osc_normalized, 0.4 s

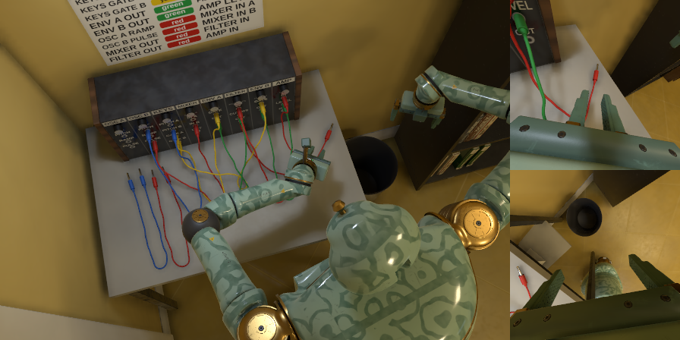R 414 -434 924, 0 -1 -100, -66 -75 1, 110. L 471 -136 899, 47 -60 -65, -77 -63 2, 23. Base. Camera 20 225 2227, 34 -12 -93, -46 -89 -6

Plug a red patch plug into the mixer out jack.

[0.000, 0.000, 0.000, 0.000, 0.000, 0.000, -1.00, 0.148, -0.188, -0.217, 0.000, 0.000, 0.000, 0.58, 0.000, 0.000, 0.000]
